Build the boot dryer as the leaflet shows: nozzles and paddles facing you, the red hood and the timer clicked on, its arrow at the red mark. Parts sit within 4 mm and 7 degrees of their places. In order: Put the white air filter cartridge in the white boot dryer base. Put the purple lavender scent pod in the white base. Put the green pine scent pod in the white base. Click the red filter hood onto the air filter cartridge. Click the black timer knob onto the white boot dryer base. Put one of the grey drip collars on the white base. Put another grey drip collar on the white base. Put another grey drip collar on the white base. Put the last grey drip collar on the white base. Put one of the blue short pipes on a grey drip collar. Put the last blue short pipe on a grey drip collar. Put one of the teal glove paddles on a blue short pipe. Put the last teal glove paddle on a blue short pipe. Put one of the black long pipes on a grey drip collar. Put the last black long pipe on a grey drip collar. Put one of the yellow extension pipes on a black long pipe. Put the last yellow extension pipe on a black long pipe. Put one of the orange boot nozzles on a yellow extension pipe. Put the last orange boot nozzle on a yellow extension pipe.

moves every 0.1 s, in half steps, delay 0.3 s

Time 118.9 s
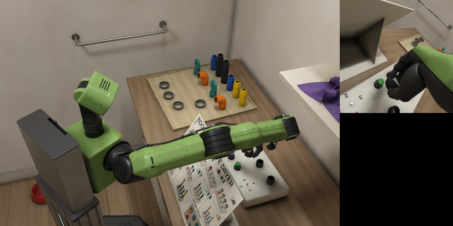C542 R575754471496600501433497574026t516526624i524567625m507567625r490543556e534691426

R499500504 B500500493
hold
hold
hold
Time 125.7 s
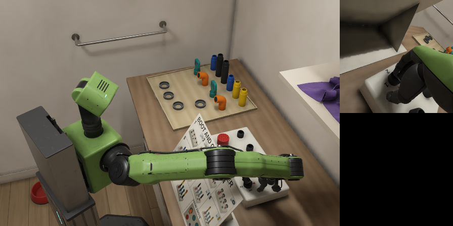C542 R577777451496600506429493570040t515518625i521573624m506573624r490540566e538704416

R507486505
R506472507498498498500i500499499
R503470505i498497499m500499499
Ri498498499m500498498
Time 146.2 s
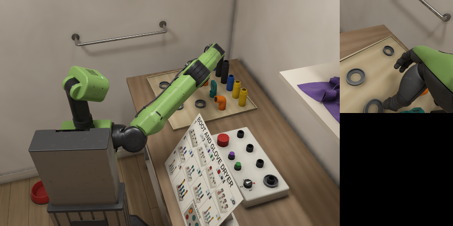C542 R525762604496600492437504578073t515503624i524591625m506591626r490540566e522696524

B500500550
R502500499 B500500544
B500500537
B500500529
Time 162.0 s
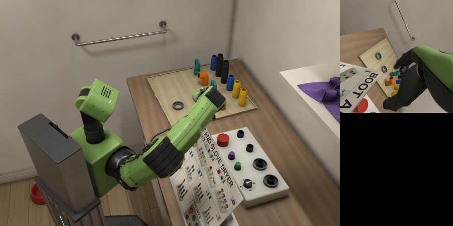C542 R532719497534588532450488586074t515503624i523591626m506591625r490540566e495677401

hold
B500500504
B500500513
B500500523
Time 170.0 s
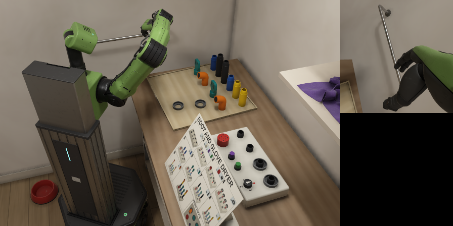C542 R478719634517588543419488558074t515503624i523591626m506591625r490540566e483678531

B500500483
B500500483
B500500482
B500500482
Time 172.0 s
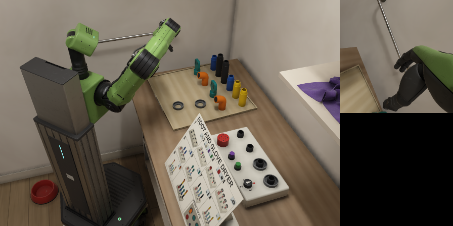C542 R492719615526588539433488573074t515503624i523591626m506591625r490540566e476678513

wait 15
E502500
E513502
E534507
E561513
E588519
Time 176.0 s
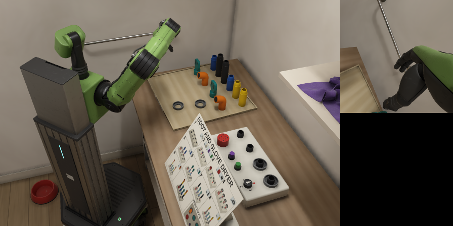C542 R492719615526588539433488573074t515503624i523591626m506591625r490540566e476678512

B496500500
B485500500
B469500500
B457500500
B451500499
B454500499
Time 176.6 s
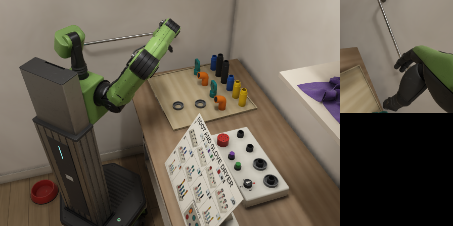C542 R492720614526589538433488573074t515503624i523591626m506591625r490540566e474678510

B465500500
B482500500
hold
hold
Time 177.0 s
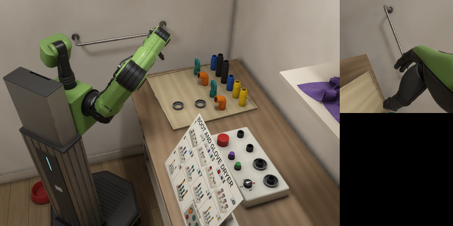C542 R481719595526588539433488573074t515503624i523591626m506591625r490540566e464678493

hold
hold
hold
hold
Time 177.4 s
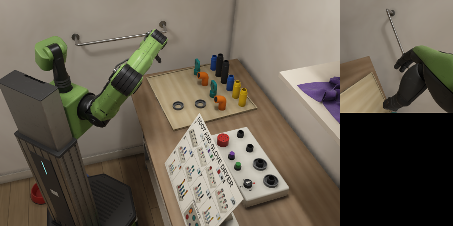C542 R479719592526588539433488573074t515503624i523591626m506591625r490540566e462678489

hold
E494498
E479495
E456490
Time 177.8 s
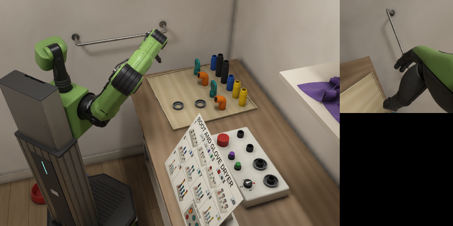C542 R479719592526588539433488573074t515503624i523591626m506591625r490540566e462678489

E431485
E405480
E382475
E361470
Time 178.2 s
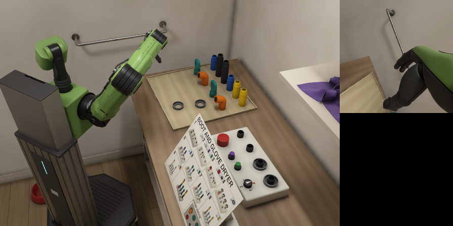C542 R479719592526588539433488573074t515503624i523591626m506591625r490540566e462678489

E345466
E334464
E327462
E324462
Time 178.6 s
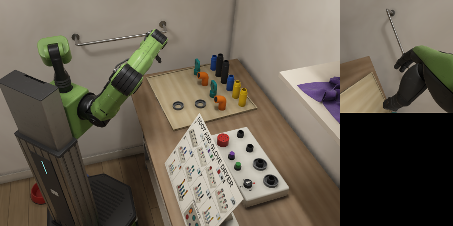C542 R479719592526588539433488573074t515503624i523591626m506591625r490540566e462678489

E327463
E335464
E347467
E364471
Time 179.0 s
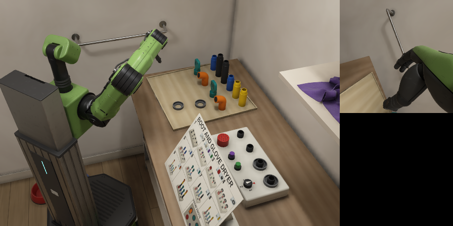C542 R479719592526588539433488573074t515503624i523591626m506591625r490540566e462678489

E385475
E409480
E436486
E463492
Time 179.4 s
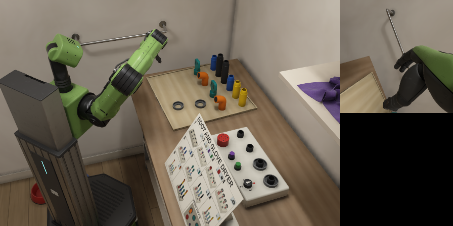C542 R479719592526588539433488573074t515503624i523591626m506591625r490540566e462678489

hold
hold
hold
hold
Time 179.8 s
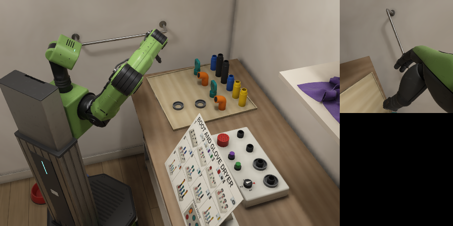C542 R479719592526588539433488573074t515503624i523591626m506591625r490540566e462678489

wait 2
R512518508494500506500
R528540518488502514500
R542560524484504520500
R550572524480504522500
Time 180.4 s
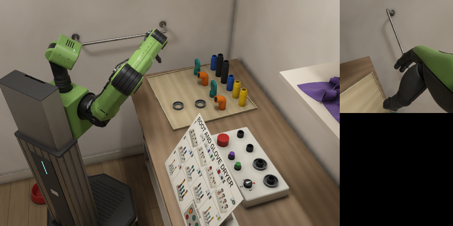C542 R479719592526588539433488573074t515503624i523591626m506591625r490540566e462678489

R552578520480504524500
R552582514480506524500
R550586508478508522500
R548588504478508520500
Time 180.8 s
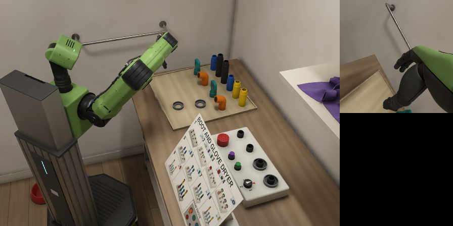C542 R487731596514595527436487576074t515503624i523591626m506591625r490540566e472679499

R544586498480508520500
R542588492480508520500
R540590486478508520500
R536586482478510518500
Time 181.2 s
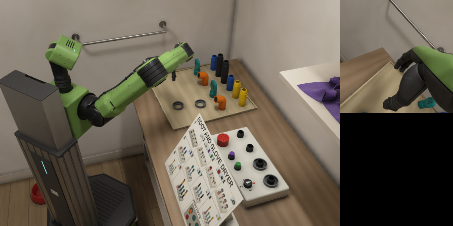C542 R497751597498599511442489581074t515503624i523591626m506591625r490540566e484687511

R530578482482508514500
R522566482486508510500
R514552488490506506500
R506538494496504502500
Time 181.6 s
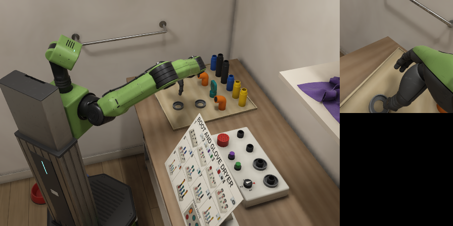C542 R505770593482598496449494586074t515503624i523591626m506591625r490540566e494696520

R500520500498504500500
hold
R500500502
R500500500
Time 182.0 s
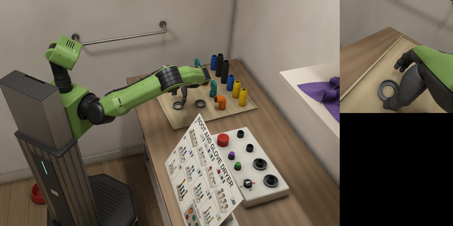C542 R509782590476597490453498589074t515503624i523591626m506591625r490540566e498703523

R500502500
R498512500500502500500
R498524500500504500500t500504500i500498500m500496500
R498532500502506500500t500505500i500497500m500495500
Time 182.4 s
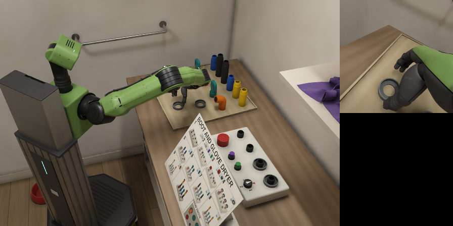C542 R509783590476597489454499589074t515503624i523591626m506591625r490540566e498703524

R498532500500506500500t500505500i500497500m500495500
R500524500500506500500t500505500i500497500m500495500
R498516500t500504500i500496500m500495500
R498510500500502500500t500504500m500495500
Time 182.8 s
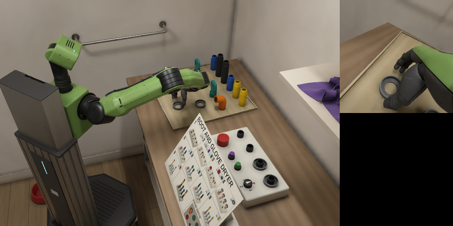C542 R508788590476597491457498590068t515505624i523589626m506588625r490540566e499705523

Rt500504500i500496500m500495500
Rt500504500i500496500m500495500
Rt500499500i500496500m499500500
Ri500496500m500501500
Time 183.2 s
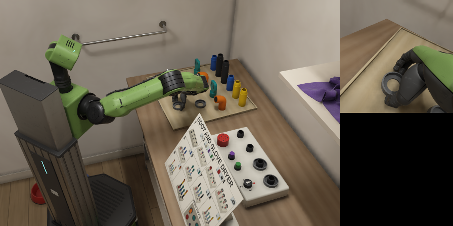C542 R508792590476597491460498592058t515511624i523585626m506582625r490540566e500707523

Ri500495500
Ri500499500
Rt500507500i500499500m500497500
Rt500513499i500497499m500495499r500500497
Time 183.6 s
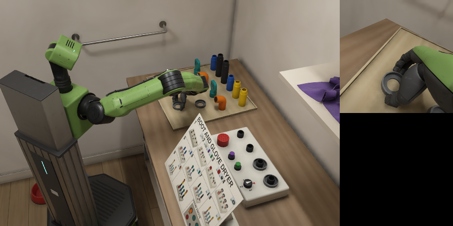C542 R508792590476597491460498592055t515510624i523581626m506581625r490540566e500707523

Rt501516499i500494499m500493499
Ri499493499r500500497
Rt501515498i499491499m500492499r500500497
R498486502r500500497
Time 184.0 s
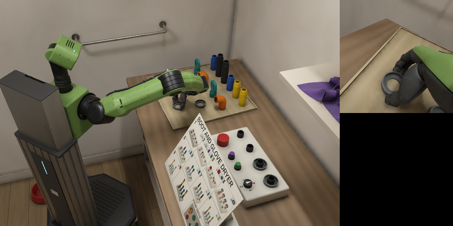C542 R508792590476597491460498592053t515512624i524580626m506580625r490540565e500707523

R496460506502498500500r500500497
R498434512504502500500
R502416520508514502500r500501497
R516416524512526502500
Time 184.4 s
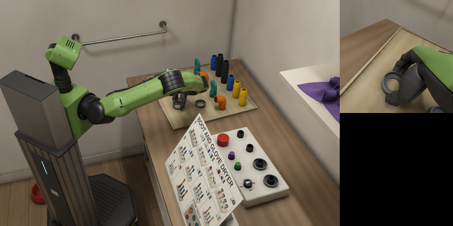C542 R508791590476597491460498592052t515513624i524580625m507580625r490540561e500706523

R532430522516532500500
R546448520518532498500r500501499
R554460518518532498500
R560468516518532496500
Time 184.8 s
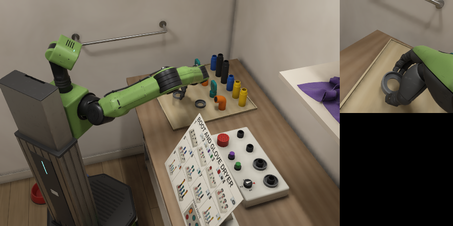C542 R509774595475597499469493595052t515513624i524579625m507580625r490541557e497701518

R566476512518532496500r500501499
R572480508518532496500
R576486502518532494500
R578492498516532494500
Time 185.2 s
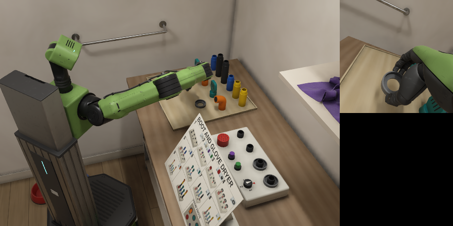C542 R521765599478596518492480598052t515513624i524579625m507580625r490542557e497702511

R578496494514532494500
R570498490512528494500
R558500488510522494500
R538500492506516496500
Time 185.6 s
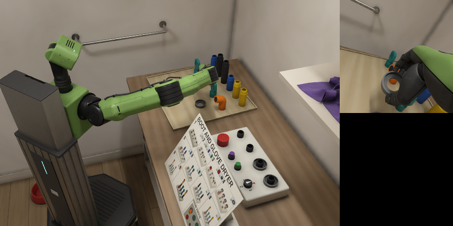C542 R538761601488593535515467593052t515513624i524579625m507580625r490543556e498707506

R516500498
hold
hold
R500500500
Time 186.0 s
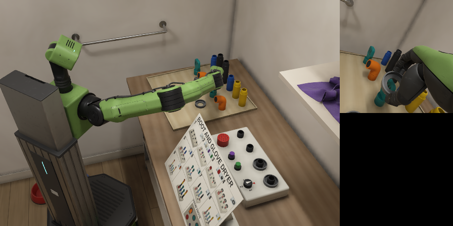C542 R551761599498590543530460587052t515513624i524579625m507580625r490543556e500711504

R500498500t502515498m499492498
R500490500e500488500
R498478500e500476500
R498468500e500466500
R498460500e500462500
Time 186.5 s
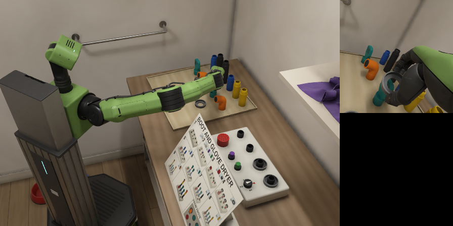C542 R551761599499590543530460586051t515513624i524579625m506580625r490543556e500711504

R500452500e498456500
R500446500e498452502
R500448500e498452502
R498454500e500456500
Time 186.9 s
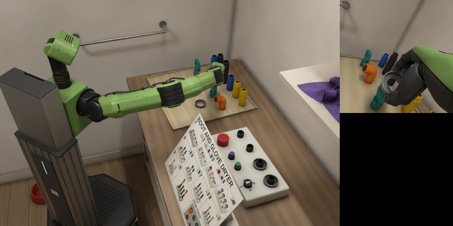C542 R551754599499590543530460586051t516513624i523579625m506579625r490543556e500705504

R498456500e500456500
R500456500e500456500
R500456500e500456500
R498456500t500515498e500458500
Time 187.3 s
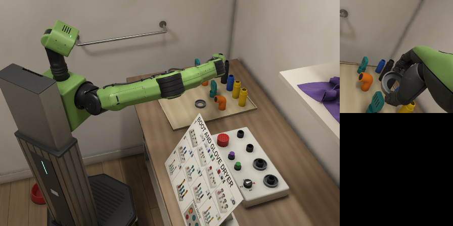C542 R551743599499590543530460586051t516513624i523579625m506579625r490543556e500694504

R498458500e500458500
R500456500e500456500
R500454500e500456500
R498456500e500458500
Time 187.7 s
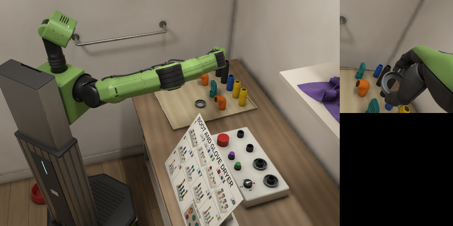C542 R551733599499590543530460586051t516513624i523579625m506579625r490543556e500684504

R498456500e500458500
R500456500e500456500
R500456500e500456500
R500460500e500458500
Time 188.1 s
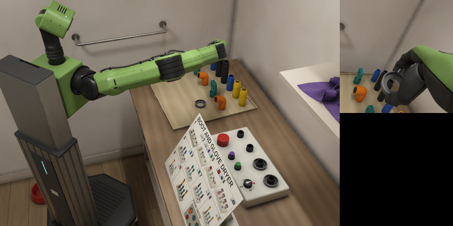C542 R551724599498590543530460586051t516513624i523579625m506579625r490543556e500674504

R498466500t499515498m501493499e502462498
R498476500e502472498
R500486500e500484500
hold
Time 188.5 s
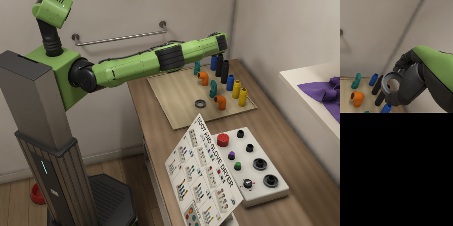C542 R551714599499590543530460586051t516513624i523579625m506579625r490543556e500665504

hold
hold
hold
R512496500506508496500
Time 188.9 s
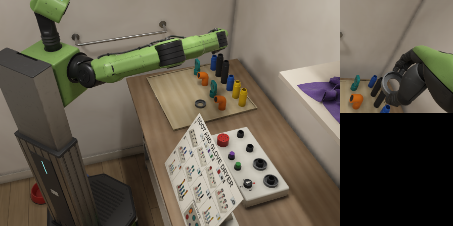C542 R551711599499590543530460586052t514513624i524579625m507580625r490543556e500661504

R528492498512516492500
R540490492516522492500t502515498m499492498
R548488488518528492500
R552484484520530490500
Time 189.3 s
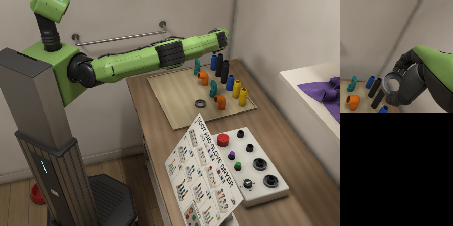C542 R553710599502589545533456584052t514513624i524579625m507580625r490543556e500662503

R552482480518530490500
R550484476518532490500
R550484474518532490500
R550482470518532492500
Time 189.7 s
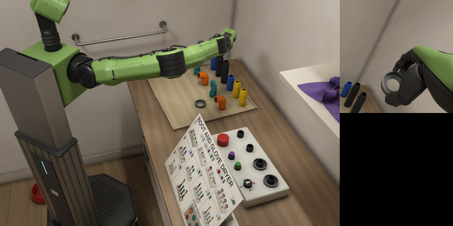C542 R565707596518581555545443569051t515513624i524579625m506579625r490543556e501667498

R550482464518532494500
R548482460518534494500
R544486458516534494500
R542486454516534496500
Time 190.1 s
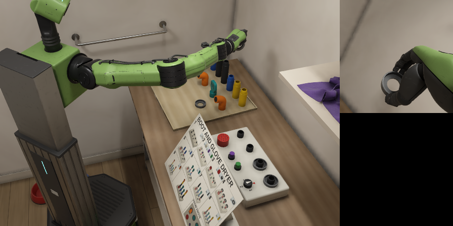C542 R577703590537572559556432548051t515513624i524579625m506579625r490543556e501674493

R540488450516534496500
R538490448516534498500
R536492446516534500500
R534494442514534500500
